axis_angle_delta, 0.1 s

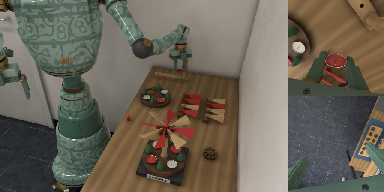R 469 -179 1100, 0 0 -100, 0 100 0, 110. L 130 585 921, 13 0 -99, -8 100 -1, 37. Base. Camera 1282 119 1631, -79 18 -59, 22 97 0

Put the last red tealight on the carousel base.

right position: 0.0 0.0 0.0; rotation: 0.79 -0.61 0.08 0.1
left position: 0.6 -6.4 0.4; rotation: -0.17 -0.10 -0.98 21.4; gripper: 3.4
base: 0.0 0.0 0.0
